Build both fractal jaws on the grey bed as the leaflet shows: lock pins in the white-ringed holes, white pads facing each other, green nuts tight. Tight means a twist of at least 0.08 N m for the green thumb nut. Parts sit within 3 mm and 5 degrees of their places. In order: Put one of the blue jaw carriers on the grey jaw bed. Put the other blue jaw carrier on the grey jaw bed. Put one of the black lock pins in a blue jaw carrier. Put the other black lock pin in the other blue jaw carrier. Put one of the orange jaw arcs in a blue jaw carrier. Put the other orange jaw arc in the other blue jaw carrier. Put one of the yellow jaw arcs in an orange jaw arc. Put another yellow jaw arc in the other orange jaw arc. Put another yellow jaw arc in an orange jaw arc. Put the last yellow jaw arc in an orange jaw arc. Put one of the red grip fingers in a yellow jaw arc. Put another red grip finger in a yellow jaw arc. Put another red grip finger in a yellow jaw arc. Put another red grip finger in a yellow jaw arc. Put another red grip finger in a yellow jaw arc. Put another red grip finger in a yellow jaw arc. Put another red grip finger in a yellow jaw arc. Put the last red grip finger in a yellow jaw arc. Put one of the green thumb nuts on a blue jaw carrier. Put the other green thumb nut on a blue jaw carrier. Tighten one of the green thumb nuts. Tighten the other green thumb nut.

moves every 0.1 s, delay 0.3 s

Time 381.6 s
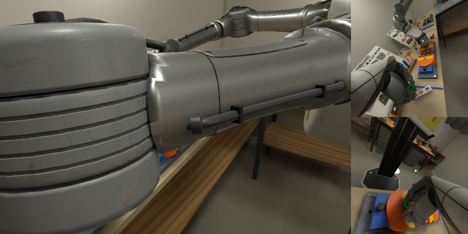C528 R504614464499600500553500415034t514526634i525576636m507576636r489544571e564535516 L467589392500600500506500400016t516467633i526435635m506435635r489453560e487519283

R501502500502467499500t501504501i500494500m500494500 Lt494485496
Rt501503501i500494500m500494500 Lt494485495
R502501500501498500500t501504500i500494500m500500499 Lt494485495
R501501501500502500500t501506499i500499499m500501499 Lt494485495
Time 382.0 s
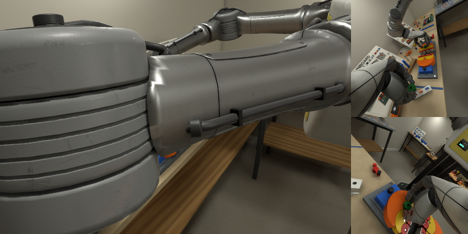C528 R504615464500600499598500480025t515529634i525571636m507571636r489544571e551535503 L467589392500600500506500400016t516467633i526435635m506435635r489453560e487519283

R501501501500513500500t501504499i500500499 Lt494485495
R501500500500525500500t501513497i499492498m500491498r500500499 Lt494485495
R502500500500531500500t502520493i498486496m499486495r500500497e511501512 Lt494485495
R502500500500532500500t502523491i497485495m499485494 Lt494485495
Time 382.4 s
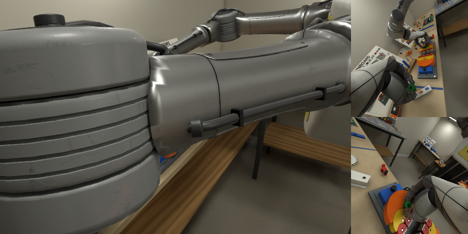C528 R505615464500600500599500490019t516533635i526566636m507570635r489544571e550535501 L467589392500600500506500400016t516467634i526435635m506435635r489453560e487520283

R502500500500531501500t503527490i496486495m499485494r500500497 Lt494485495
R501499500499528501500t503529488i497487495m500483493r500500497 Lt494485495
R501500500499518500500t503530487m500482492r500500497 Lt494485495
R500500500t503530487i498489496m499481491r500500497 Lt494485495
